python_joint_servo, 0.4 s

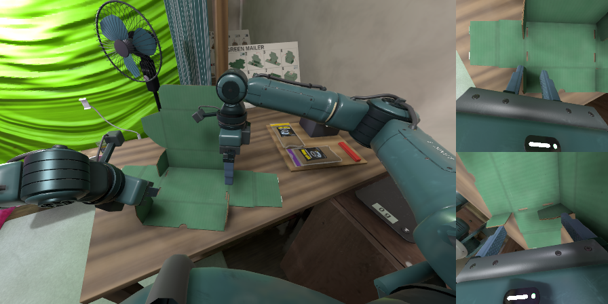R joints 84 33 -78 100 94 -100 -4, 432 -111 93, -13 4 -99, 94 -33 -13, 110. L joints 91 50 -94 135 59 -73 60, 410 111 85, 49 -22 -85, -50 -87 -7, 34. Torso joints 339. Base. Head -14 41. Camera 110 -21 435, 73 -19 -66, -25 -97 0
right.servo_j([1.469, 0.579, -1.363, 1.739, 1.647, -1.744, -0.064])
right.gripper.move(0.110)
left.servo_j([1.583, 0.868, -1.639, 2.358, 1.021, -1.273, 1.041])
left.gripper.move(0.034)
torso.move(0.339)
base.move(0.000, 0.000, 0.000)
head.move(-0.251, 0.722)

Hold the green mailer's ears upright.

right.servo_j([1.450, 0.574, -1.370, 1.718, 1.660, -1.742, -0.086])
left.servo_j([1.434, 0.932, -1.722, 2.422, 0.687, -1.246, 1.314])
left.gripper.move(0.022)
torso.move(0.340)
